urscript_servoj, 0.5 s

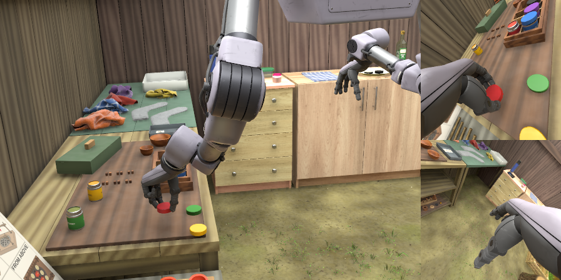R joints -9 16 120 12 -74 9, 430 -330 245, 0 0 -100, 100 0 0, 96, tips 15 -12 123, 26 105 124, 5 106 125, -16 106 122, -40 102 103. L joints -47 21 101 -27 -30 71, 183 419 73, 0 0 -100, -85 -53 0, 36, tips 15 -20 124, 23 -71 125, 5 -71 125, -11 -40 61, -27 -37 56. Torso joints 661. Base. Camera -873 622 600, 90 -29 -31, -32 -95 -5
servoj([-0.1497, 0.2838, 2.1028, 0.2020, -1.2909, 0.1504]) # right
rq_move(0) # right
set_thumb([0.015, -0.012, 0.123]) # right
set_index([0.026, 0.105, 0.124]) # right
set_middle([0.005, 0.106, 0.125]) # right
set_ring([-0.016, 0.106, 0.122]) # right
set_little([-0.040, 0.102, 0.103]) # right
servoj([-0.8156, 0.3634, 1.7603, -0.4731, -0.5292, 1.2425]) # left
rq_move(159) # left
set_thumb([0.015, -0.020, 0.124]) # left
set_index([0.023, -0.071, 0.125]) # left
set_middle([0.005, -0.071, 0.125]) # left
set_ring([-0.011, -0.040, 0.061]) # left
set_little([-0.027, -0.037, 0.056]) # left
set_torso([0.661])
set_base([0.000, 0.000, 0.0000])

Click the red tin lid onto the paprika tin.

servoj([-0.1496, 0.2820, 2.1030, 0.2000, -1.2912, 0.1495]) # right
servoj([-0.6317, 0.3302, 1.9292, -0.2540, -0.8278, 0.9445]) # left
rq_move(199) # left
set_thumb([0.020, -0.061, 0.108]) # left
set_index([0.021, -0.051, 0.119]) # left
set_middle([0.005, -0.050, 0.116]) # left
set_ring([-0.011, -0.041, 0.057]) # left
set_little([-0.027, -0.038, 0.053]) # left
